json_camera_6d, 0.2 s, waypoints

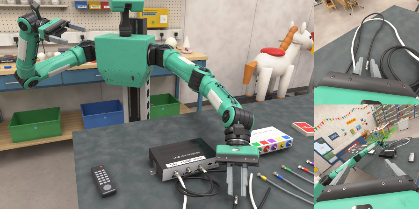R -332 -277 921, 94 30 -18, -34 63 -70, 110. L 213 232 616, -16 90 -41, -89 6 46, 22. Camera 492, 1 -92 -40
{"right": {"position": [-0.332, -0.277, 0.921], "rotation": [0.094, -0.713, -0.695, -0.342, 0.632, -0.695], "gripper": 0.110}, "left": {"position": [0.213, 0.232, 0.616], "rotation": [-0.433, -0.438, -0.788, -0.888, 0.056, 0.457], "gripper": 0.022}}

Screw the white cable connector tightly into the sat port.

{"right": {"position": [-0.332, -0.277, 0.921], "rotation": [0.093, -0.714, -0.694, -0.342, 0.631, -0.696], "gripper": 0.110}, "left": {"position": [0.212, 0.236, 0.617], "rotation": [-0.432, -0.439, -0.788, -0.889, 0.058, 0.455], "gripper": 0.022}}
